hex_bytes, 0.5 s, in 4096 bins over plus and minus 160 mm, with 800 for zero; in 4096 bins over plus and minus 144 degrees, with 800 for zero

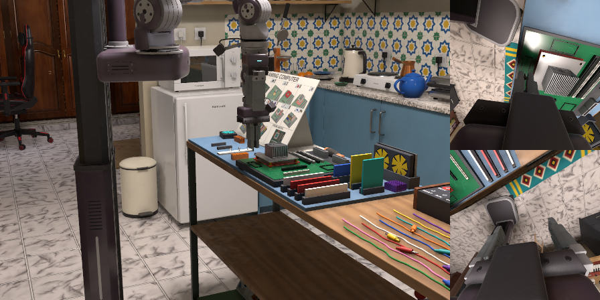R 72 216 1389, 0 100 0, 13 0 -99, 94. L 86 408 1756, 0 100 0, 91 0 41, 8. Base. Camera 512, 0 24 97, 100 1 0

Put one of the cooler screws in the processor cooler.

80080080080080080000057B95B8C97FD7FD6F3FED800800800
